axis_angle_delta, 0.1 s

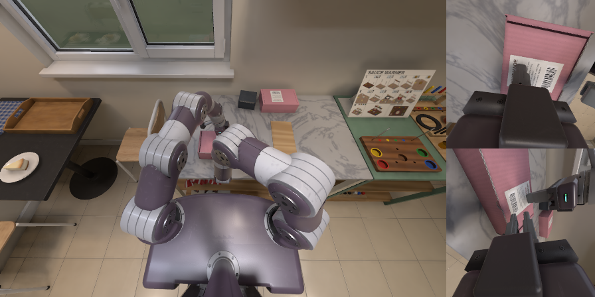R 425 11 134, 84 0 -55, 55 1 84, 14. L 545 13 97, 6 -21 -98, -100 1 -6, 0. Base. Camera 9 3 861, 50 1 -86, 3 -100 0

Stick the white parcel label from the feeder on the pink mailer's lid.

right position: -0.1 -3.3 1.0; rotation: -0.05 0.76 -0.65 0.8; gripper: 2.2
left position: -1.6 0.0 0.8; rotation: -0.87 -0.49 -0.05 0.1; gripper: 0.0
base: 0.0 0.0 0.0
